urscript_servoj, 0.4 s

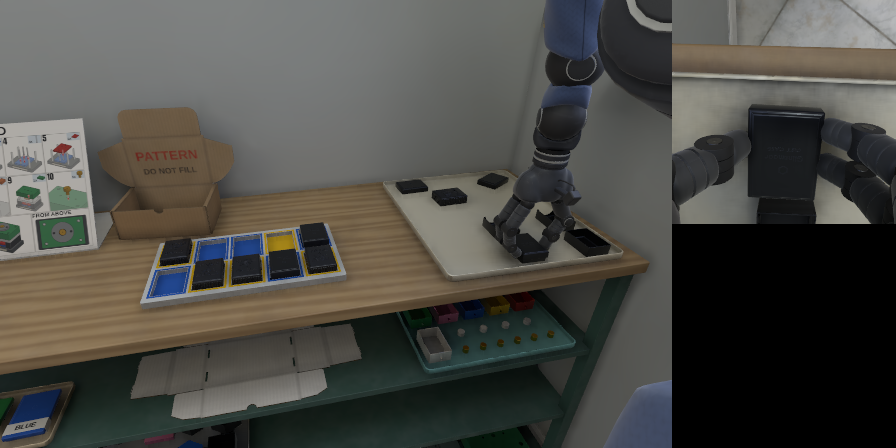R joints 25 132 -138 126 12 2 65, -217 -681 34, 0 -1 -100, 100 -8 0, 50, tips 0 -37 176, 15 36 177, -15 36 177. Torso joints 737. Base. Camera 337 -80 498, -20 -85 -49, -97 24 -2
servoj([0.4331, 2.3101, -2.4029, 2.1958, 0.2179, 0.0394, 1.1304])
rq_move(170)
set_thumb([0.000, -0.037, 0.176])
set_index([0.015, 0.036, 0.177])
set_middle([-0.015, 0.036, 0.177])
set_torso([0.737])
set_base([0.000, 0.000, 0.0000])

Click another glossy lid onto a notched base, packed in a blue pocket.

servoj([0.3851, 2.3560, -2.3720, 2.2205, 0.2135, 0.0713, 1.1259])
rq_move(195)
set_thumb([0.000, -0.012, 0.168])
set_index([0.015, 0.017, 0.173])
set_middle([-0.015, 0.017, 0.173])
set_torso([0.736])
set_base([0.000, 0.000, -0.0006])
